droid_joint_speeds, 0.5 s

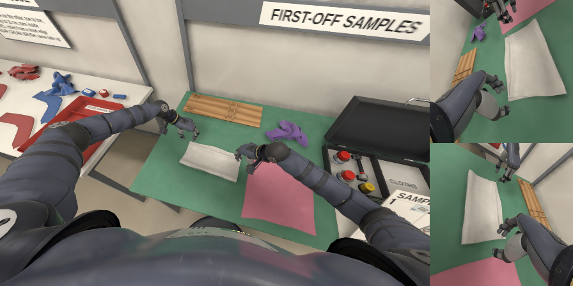R joints 24 39 -53 115 36 -63 13, 425 -96 925, -6 -4 -100, 71 70 -7, 36, tips 15 22 125, 24 72 126, 6 72 125, -10 41 66, -21 39 60. L joints 61 40 -86 71 105 -50 -63, 552 191 900, -2 7 -100, -17 98 7, 35, tips 15 -21 124, 24 -72 125, 6 -72 125, -10 -40 66, -21 -39 59. Torso joints 847. Base. Head 6 57. Camera 120 7 1545, 54 5 -84, 10 -100 0

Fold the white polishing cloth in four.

[0.01, 0.20, -0.13, 0.09, 0.36, 0.28, -0.59, 0.63, 0.000, 0.000, 0.000, 0.000, 0.000, 0.000, 0.000, 0.000, 0.000, 0.000, 0.000, 0.000, 0.000, 0.000, 0.000, -0.07, -0.10, 0.08, -0.26, 0.26, -0.37, -0.84, 0.63, 0.000, 0.000, 0.000, 0.000, 0.000, 0.000, 0.000, 0.000, 0.000, 0.000, 0.000, 0.000, 0.000, 0.000, 0.000, 0.002, 0.000, 0.000, 0.000, 0.00, 0.00]
